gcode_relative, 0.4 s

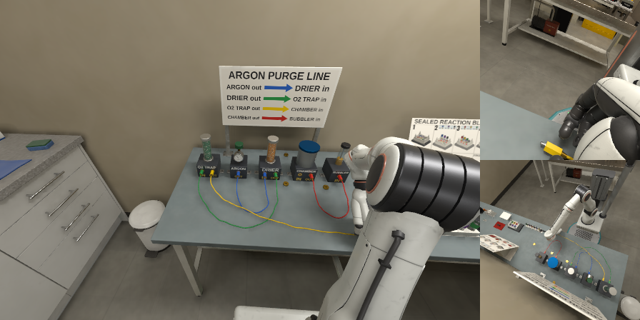R 404 -307 865, -2 -25 -97, -100 6 0, 14, tips 24 41 155, 25 91 157, 9 62 105, -14 57 94, -31 55 85. Base. Camera 27 160 1491, 79 4 -62, 6 -100 0

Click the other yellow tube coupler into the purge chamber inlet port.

G91 G1 X-2.0 Y-1.1 Z-14.1 A0.0 B0.0 C0.0 S5.3
M100 (thumb) 0.0 5.8 0.1
M100 (index) 1.4 -6.9 -0.6
